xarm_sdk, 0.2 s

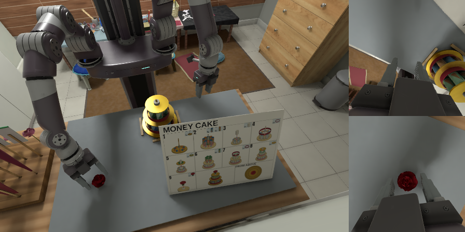R 610 -203 69, 37 23 -90, 54 -84 1, 64. L 372 300 175, 0 -1 -100, 34 -94 1, 44. Base. Camera 868 65 725, -58 11 -81, 23 97 -3
right.set_servo_cartesian([609.8, -202.8, 68.7, 179.4, -25.5, 33.1])
right.set_gripper_position(582)
left.set_servo_cartesian([372.3, 300.0, 175.2, 179.6, 0.0, 20.0])
left.set_gripper_position(398)
base.move(0.0, 0.0, 0.0)

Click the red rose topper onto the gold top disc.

right.set_servo_cartesian([610.8, -202.7, 49.5, 179.2, -26.0, 32.7])
left.set_servo_cartesian([372.5, 299.9, 175.1, 179.6, 0.0, 20.0])
